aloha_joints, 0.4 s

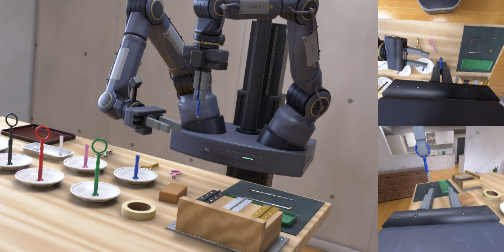R joints 1 47 -16 101 90 77 28, 533 -69 933, 31 95 -6, 95 -31 1, 34. L joints -37 44 -9 63 -11 83 23, 516 -8 1025, 1 0 -100, 15 99 0, 4. Torso joints 455. Camera 1753 424 1223, -92 -34 -21, -36 92 12
[-0.640, 0.762, -0.162, 1.100, -0.199, 1.454, 0.402, 0.04, 0.025, 0.825, -0.277, 1.765, 1.568, 1.349, 0.484, 0.31, 0.455]

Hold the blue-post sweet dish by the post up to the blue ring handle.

[-0.718, 0.782, -0.318, 1.089, -0.097, 1.458, 1.068, 0.00, 0.008, 0.834, -0.393, 1.602, 1.516, 1.171, 0.676, 0.31, 0.455]
